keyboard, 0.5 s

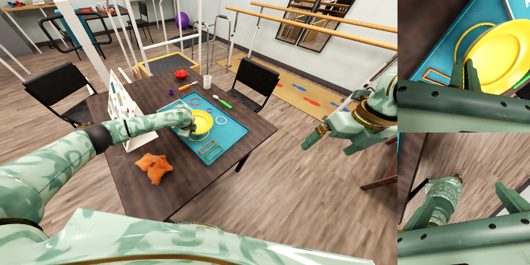R 382 340 205, 0 100 -1, 99 0 -15, 110. L -47 568 440, 9 94 33, 28 -34 90, 4. Base. Head 8 52. Camera 660, 0 79 61, 100 0 0

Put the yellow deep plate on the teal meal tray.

L> d1 f41 s2 i1 x4
